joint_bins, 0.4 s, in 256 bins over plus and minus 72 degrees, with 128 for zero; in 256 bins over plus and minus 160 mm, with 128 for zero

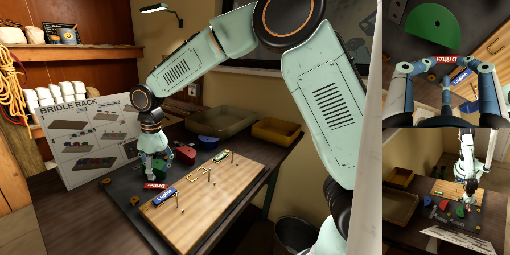R joints -30 16 98 -7 55 -167, 412 239 78, 0 0 -100, -93 -37 0, 45, tips 0 -31 146, 26 15 146, -26 15 146. Torso joints 132. Base. Camera -48 410 446, 75 -52 -41, -56 -83 0

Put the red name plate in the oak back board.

128 128 128 128 127 127 81 128 128 128 128 128 128 128 128 128 128 128 128 128
